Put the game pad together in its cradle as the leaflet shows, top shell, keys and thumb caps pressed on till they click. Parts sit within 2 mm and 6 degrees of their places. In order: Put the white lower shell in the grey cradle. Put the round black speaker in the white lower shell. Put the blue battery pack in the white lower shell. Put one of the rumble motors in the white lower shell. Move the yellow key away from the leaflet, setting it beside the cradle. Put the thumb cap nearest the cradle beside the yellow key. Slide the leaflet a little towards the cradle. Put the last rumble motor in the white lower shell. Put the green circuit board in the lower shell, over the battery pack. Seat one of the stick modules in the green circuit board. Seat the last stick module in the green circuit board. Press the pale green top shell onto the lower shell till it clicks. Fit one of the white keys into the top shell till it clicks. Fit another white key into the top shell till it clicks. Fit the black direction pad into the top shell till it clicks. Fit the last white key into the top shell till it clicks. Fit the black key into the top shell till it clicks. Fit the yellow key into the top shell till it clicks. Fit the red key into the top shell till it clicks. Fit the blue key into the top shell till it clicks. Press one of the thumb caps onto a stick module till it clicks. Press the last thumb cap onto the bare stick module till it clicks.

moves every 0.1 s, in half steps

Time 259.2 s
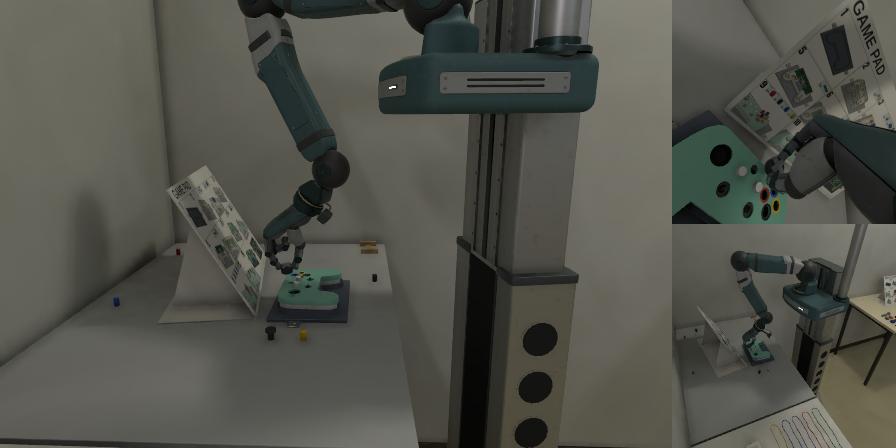C513 R472580493506597522401504510011t515528624i515564625m507545563e464446494

R523504393494470502500
R525504393494470502500
R527506394492468499500
R529504394492466499500
R533504396492466499500
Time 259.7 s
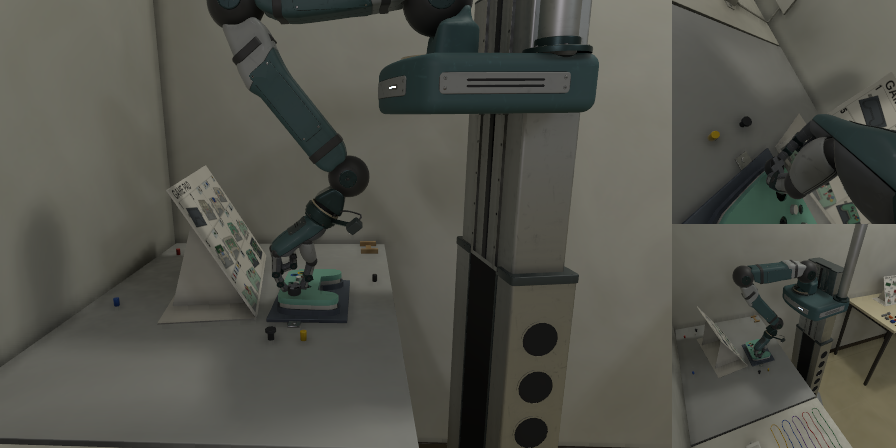C513 R479581463499598518402503478011t515528624i515564625m507545563e457454464

R539504398492466497500
R545504401490466497500
R550504407490466495500
R554506415492466495500
R546512435494474496500
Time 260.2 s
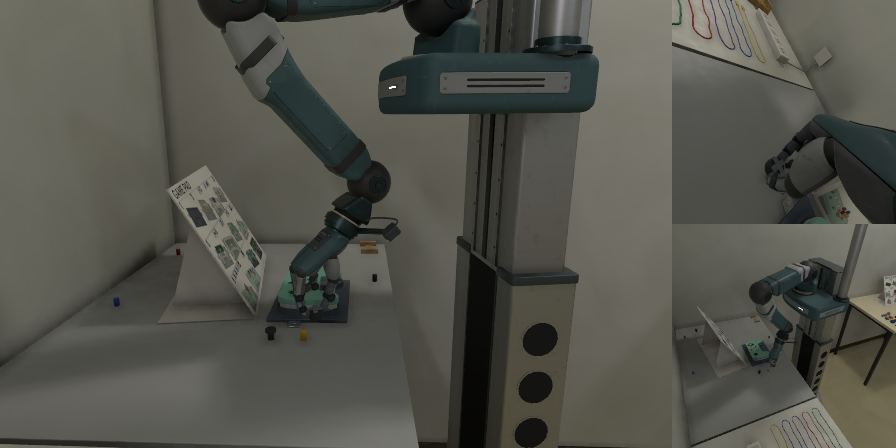C513 R490582440498599511413504451011t515528624i515564625m507545563e465459429

R535516458494482496500
R519510479
hold
hold
hold
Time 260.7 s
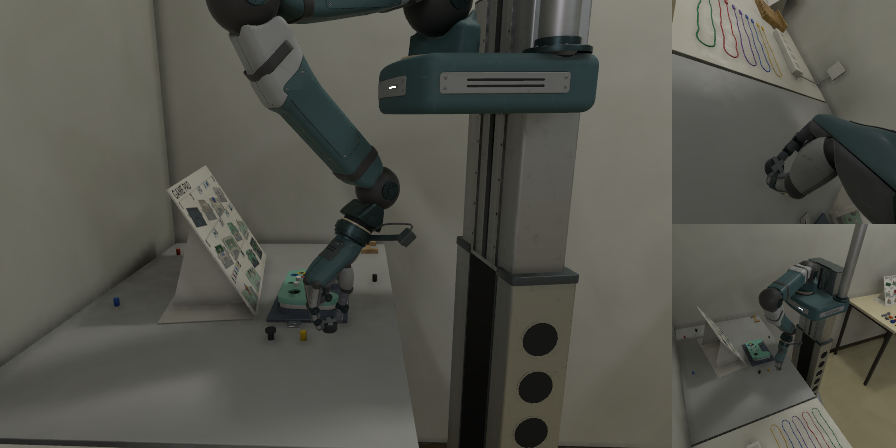C513 R496584432499600508419504441011t515528624i515564625m507545563e469462420

B498500497
B490500490
R502500500 B479500479
B468501468
R504500502 B458502458
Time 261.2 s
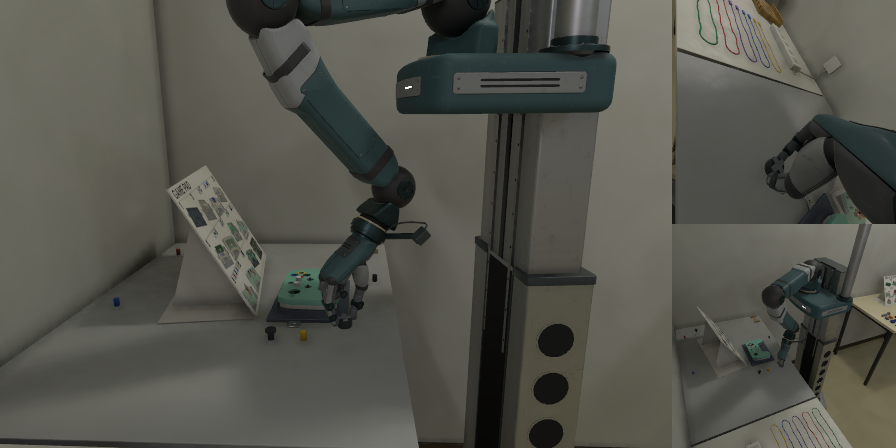C513 R504584437500600508415504448011t515528624i515564625m507545563e475462425

R500500502 B449502450
B442503445
B438503439
B434504436
B433504434
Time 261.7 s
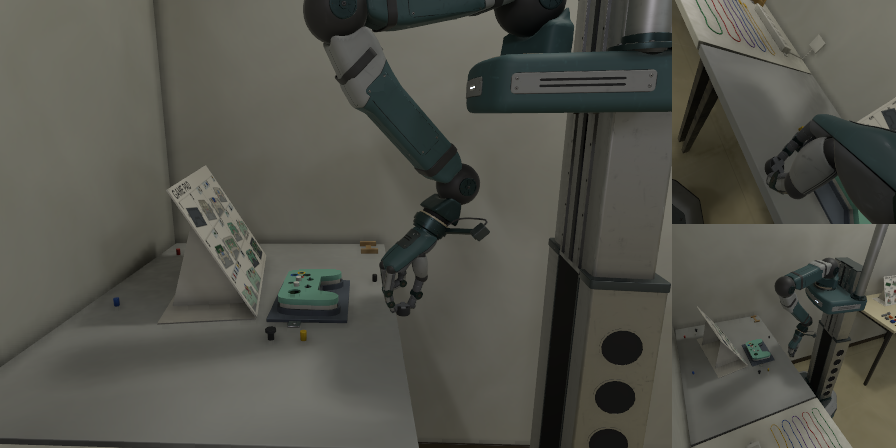C513 R529584448501600508406504465011t515528624i515564625m507545563e500462444

B433504435
B437504439
B441503443
B447503449
B455502456
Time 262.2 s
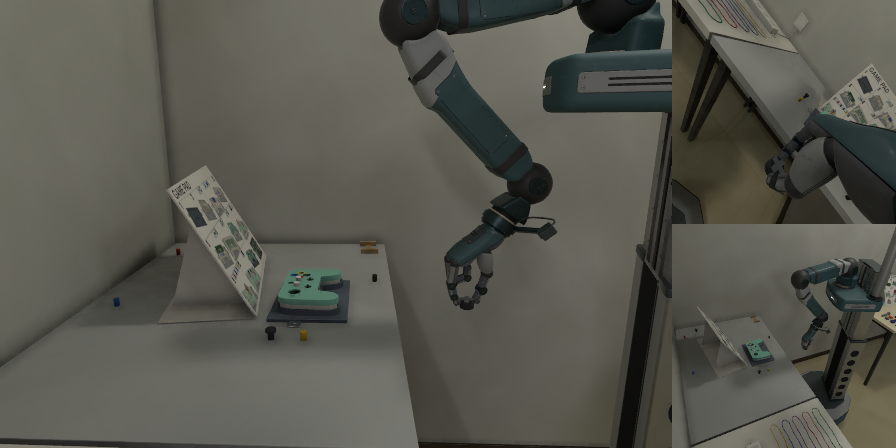C513 R562584455503600507401504489011t515528624i515564625m507545563e530462457

B465502466
B475501476
B486501488
R498500500 B497501495
B510501491
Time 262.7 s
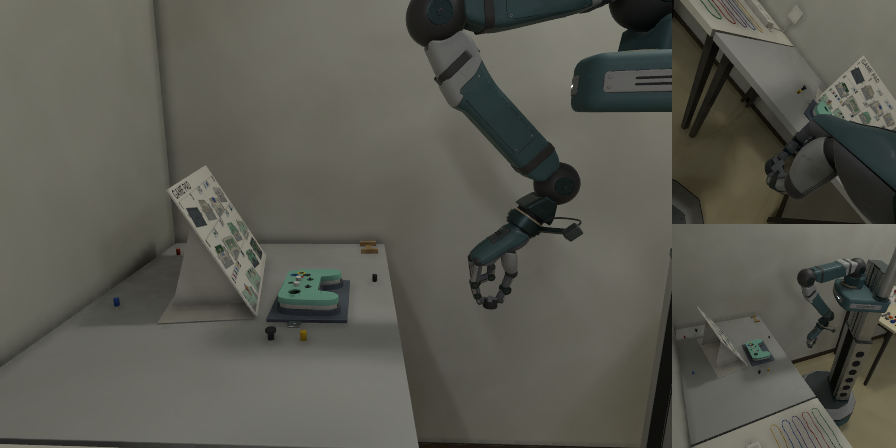C513 R570584455503600507400503495011t515528624i515564625m507545563e541462459

B522500480
R496502502500500498500 B534500467
B544499457
R498500502 B553498450
B559497445
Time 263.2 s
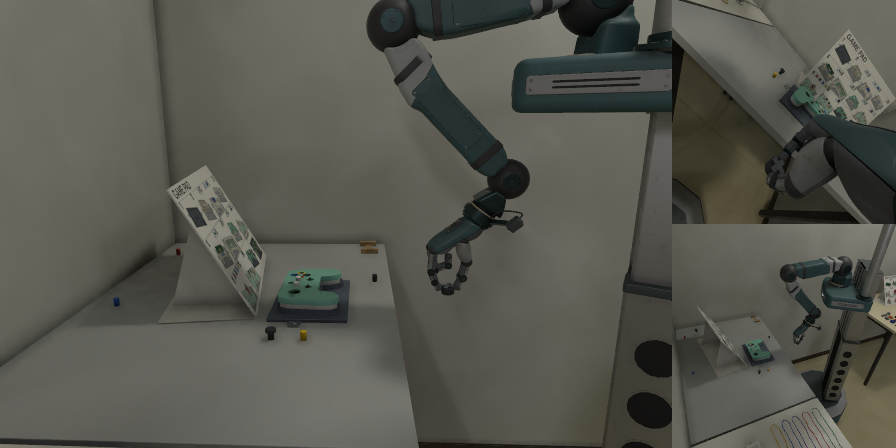C513 R553584476505600507400504509011t515528624i515564625m507545563e526461481

R500500502 B563497442
B565496441
B565496441
B563496444
B558497449
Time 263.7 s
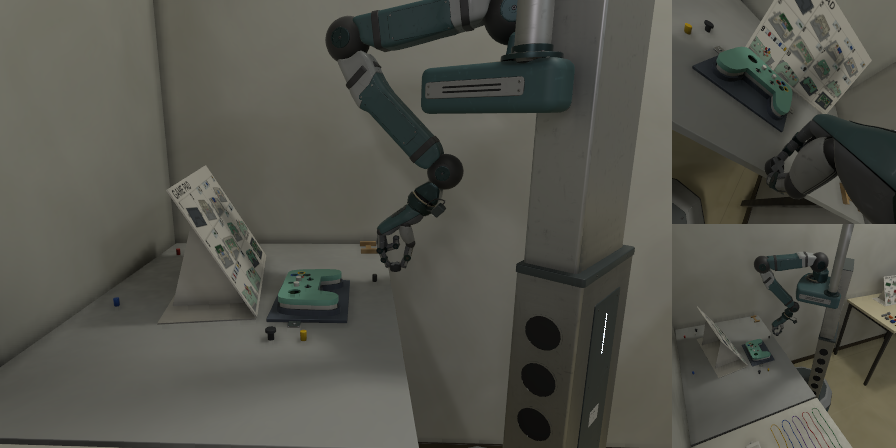C513 R533584509506600506404504528011t515528624i515564625m507545563e507461523

B551497456
B542498464
B531499474
B519499485
hold
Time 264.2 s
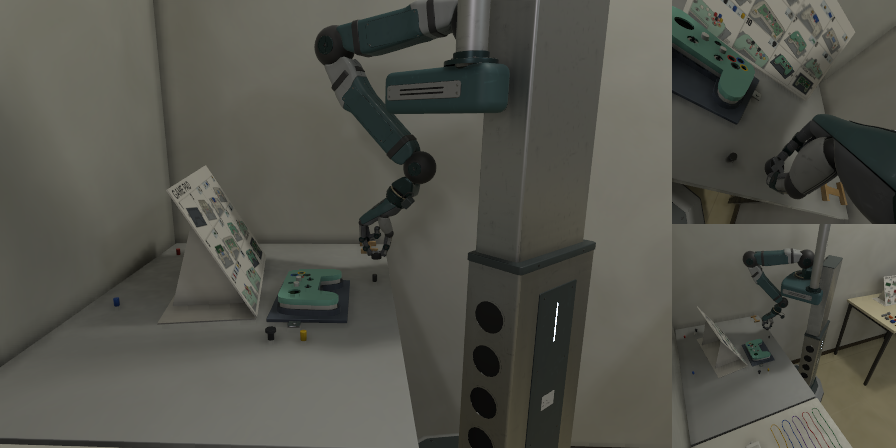C513 R524584533507600504408505540011t515528624i515564625m507545563e500461549

hold
hold
R500500500
hold
hold
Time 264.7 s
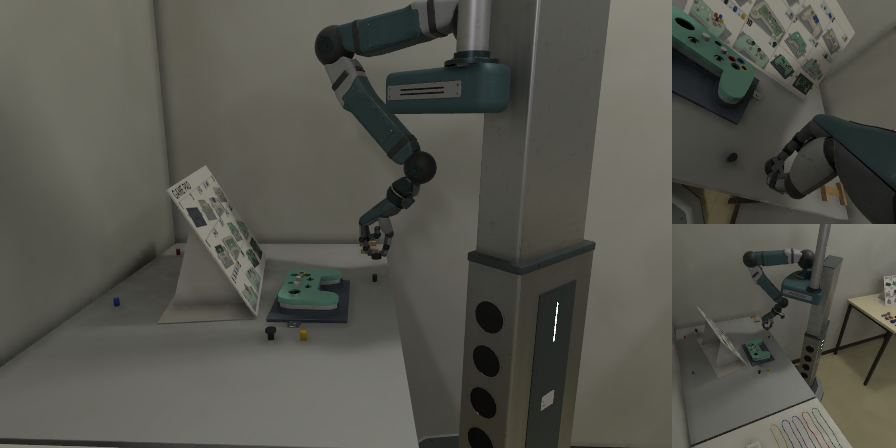C513 R524584533507600505408504539011t515528624i515564625m507545563e500461549

hold
R480490493500492500500
R457480487498484500500
R433476476498478498500
R416476464496474496500
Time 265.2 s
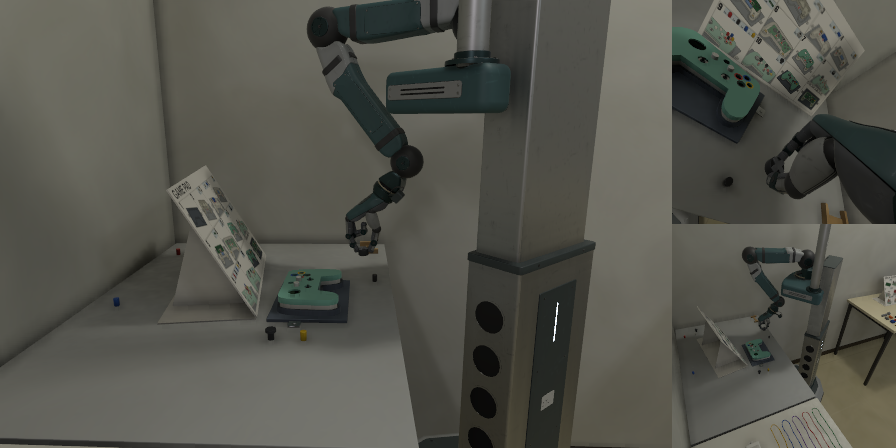C513 R516581530507600505405505530011t515528624i515564625m507545563e496453541

R411476456496472494500
R413478450496474494500
R416480442497474492500
R420482437497476492500
R425486429497476492500
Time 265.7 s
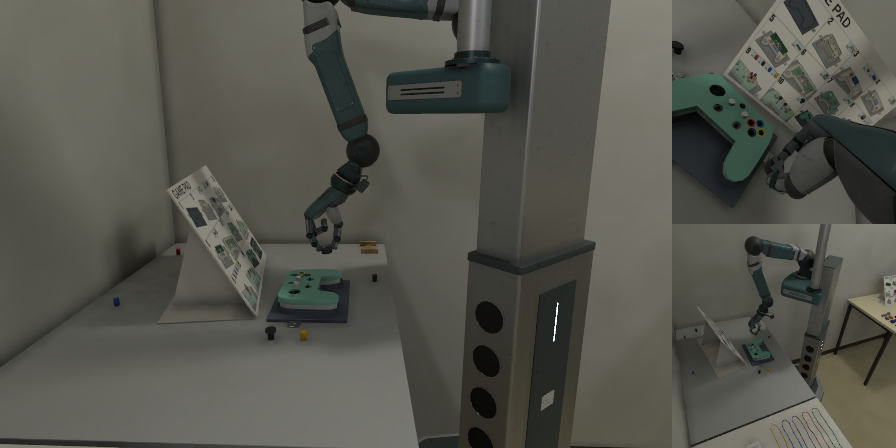C513 R491575514513599505401513503011t515528624i515564625m507545563e492434519

R431488421499474492500
R442490414498474494500i502490497
R450494409500474498500
R462500403500472504500
R476508402499470510500
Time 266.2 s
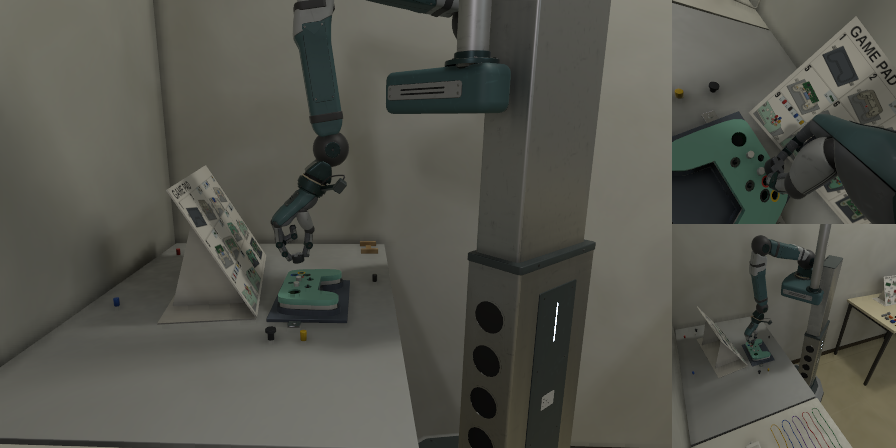C513 R477574491513599508404515478011t515528624i516563625m507545563e494429499

R494516411499472516500
R503524426497476520500
R507528448497482518500
R508528470497490514500
R507518486
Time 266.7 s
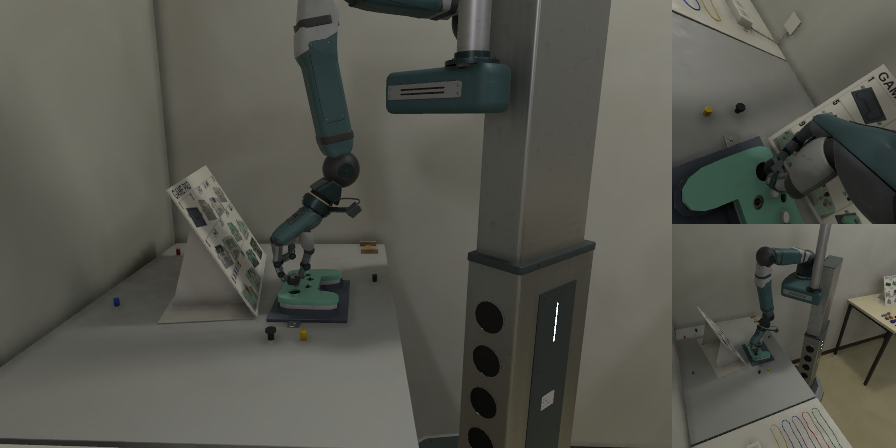C513 R477581477498600508408502462011t515528624i516563625m507545563e494439485

R502508496500498502500
hold
hold
R502510500498502500500
R502520502496504498500t502509498
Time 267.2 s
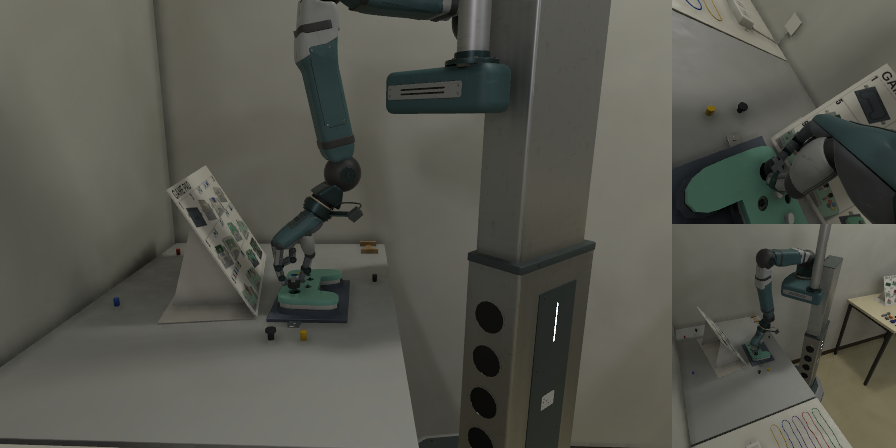C513 R477582477498600508407501462011t515528624i516563625m507545563e493441484

R502522502498504498500
R502518502
hold
R502504500
hold
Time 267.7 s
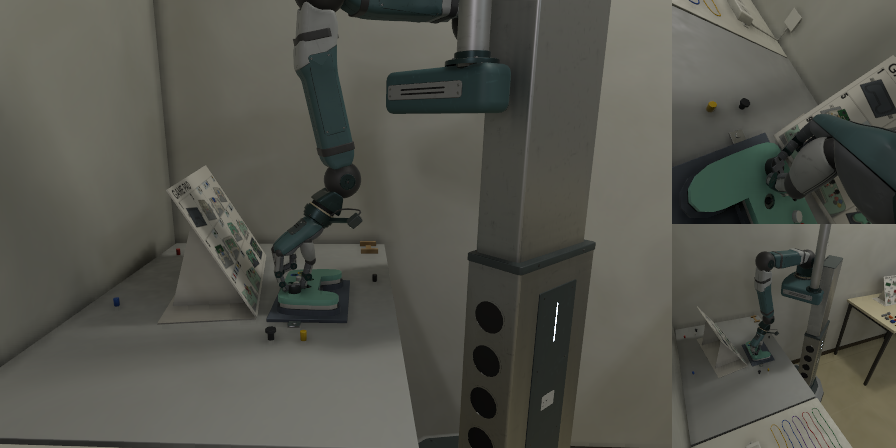C513 R477585477499600507407502463011t515528624i516563625m507545563e493444485

hold
Rt502507499i501493498
Rt500502500i500498500
Rt500499500i500501500
Rt500497500i500503500
